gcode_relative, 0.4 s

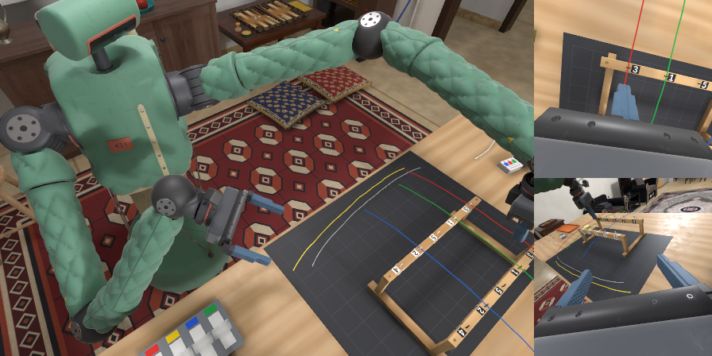R 678 198 1036, 62 72 -31, 75 -66 0, 110. L 908 697 980, 25 4 -97, 15 -99 0, 0. Camera 960 50 1586, -58 29 -76, 46 89 -1

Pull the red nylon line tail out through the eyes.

T1 G91 G1 X-0.1 Y-0.6 Z0.3
T2 G91 G1 X14.6 Y1.6 Z-0.3 A-0.6 B0.6 C-0.1 S0.0
